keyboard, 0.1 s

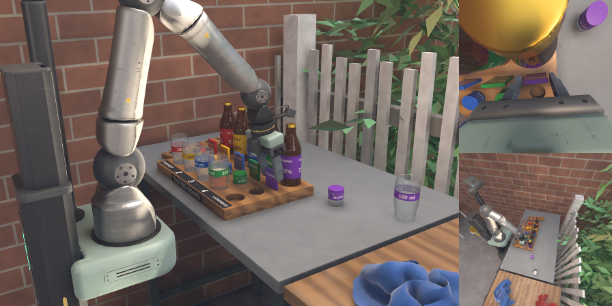R 98 448 1173, 18 98 10, 50 0 -87, 57. Base. Camera 522, -1 32 95, 100 3 0

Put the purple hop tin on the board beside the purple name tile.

> d1 r12 s2
